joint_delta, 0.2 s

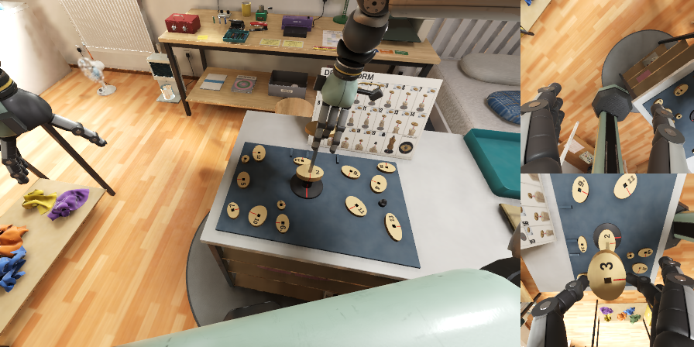R joints 127 43 -126 99 -71 27 -19, 529 -268 286, 3 11 -99, -95 31 0, 52, tips 0 -36 145, 23 81 144, 0 34 147, -23 80 145. L joints 139 46 -135 101 -79 30 -112, 496 344 332, 1 1 -100, 40 -92 0, 126, tips 0 76 145, 23 -74 147, 0 -74 147, -23 -74 147. Torso joints 738. Base. Camera 99 -13 681, 60 -11 -79, -19 -98 0

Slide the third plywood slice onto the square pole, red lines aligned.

R494503500503506494502485t500507499i500500500m500490498r500501499 B500500500
